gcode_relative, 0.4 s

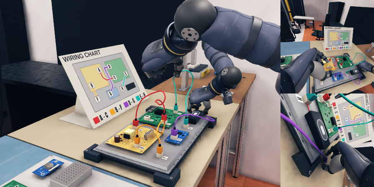R 430 54 17, 5 -43 -90, 99 13 0, 17, tips 15 24 125, 15 69 126, 7 43 74, -10 40 66, -21 40 59. L 493 437 277, -14 -67 -73, -98 20 0, 17, tips 15 -24 124, 15 -70 125, 7 -43 74, -10 -40 66, -21 -39 60. Camera 383 1068 425, 26 -91 -31, -96 -28 0

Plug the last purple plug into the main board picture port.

T1 G91 G1 X-0.1 Y0.0 Z0.0 A0.0 B0.0 C0.0 S8.2
T1 M100 (thumb) -0.7 6.2 -0.2
T1 M100 (index) -0.6 -6.6 0.0
T2 G91 G1 X-0.1 Y0.0 Z0.0 A0.0 B0.0 C0.0 S17.1
